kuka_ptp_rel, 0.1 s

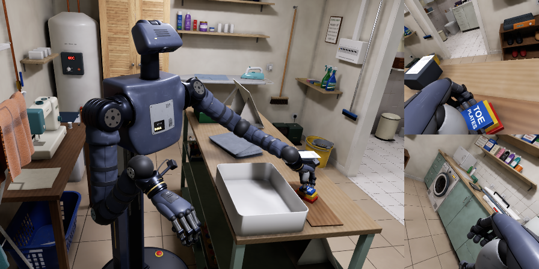R joints 7 9 10 139 14 -90 0, 480 -270 205, 34 0 -94, 94 0 34, 40, tips 15 19 124, 21 74 125, 4 74 125, -12 75 122, -27 77 109. L joints 36 45 -39 85 12 -89 110, 597 451 58, 28 2 -96, -12 -99 -5, 40, tips 16 -15 125, 21 -71 125, 4 -70 125, -12 -69 122, -28 -67 109. Torso joints 785. Base. Camera 860 -758 769, -54 74 -40, 79 61 7

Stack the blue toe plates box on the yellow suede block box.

R: GRIP(40.3)
L: GRIP(25.2)
L: SET_thumb({thumb_x 0.1, thumb_y 4.9, thumb_z 1.1})
L: SET_index({index_x 0.1, index_y -2.5, index_z 0.5})
